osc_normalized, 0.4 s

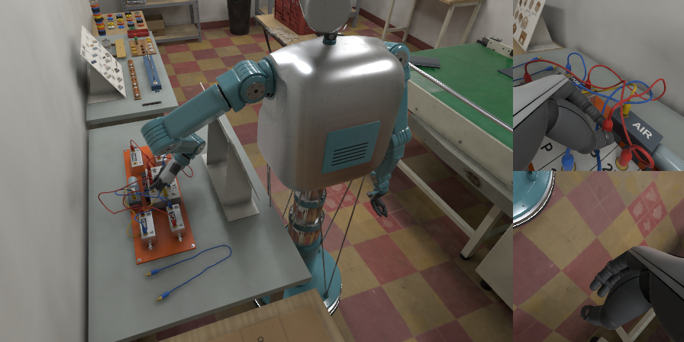R -22 -415 569, -68 -22 -70, 73 -11 -67, 25, tips 15 27 124, 21 67 125, 4 67 126. L 208 566 885, 32 66 -68, 92 -39 5, 3, tips 14 -32 125, 16 -56 126, 6 -45 63. Base. Camera -797 554 1795, 69 -28 -67, -36 -93 2

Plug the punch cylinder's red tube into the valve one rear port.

[0.000, 0.000, 0.000, 0.000, 0.000, 0.000, 0.47, 0.000, 0.000, 0.000, 0.000, 0.000, 0.000, 0.000, 0.000, 0.000, 0.000, 0.000, 0.000, 0.000, 0.000, 0.000, 1.00, 0.000, 0.000, 0.000, 0.000, 0.000, 0.000, 0.000, 0.000, 0.000, 0.000, 0.000, 0.000]
